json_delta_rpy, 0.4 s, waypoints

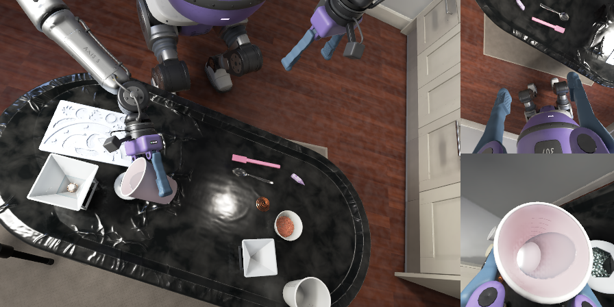R 622 -446 654, 94 -14 -32, -35 -44 -82, 86. L 512 -46 853, 0 0 -100, 0 -100 0, 100. Camera 763 -483 1270, -23 36 -90, 42 87 24

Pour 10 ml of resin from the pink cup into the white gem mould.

{"right": {"position": {"x": 1.5, "y": -1.9, "z": -4.0}, "rotation": {"roll": 5.0, "pitch": -4.3, "yaw": -2.2}, "grip": 0.85}, "left": {"position": {"x": 0.0, "y": 0.1, "z": 0.0}}}
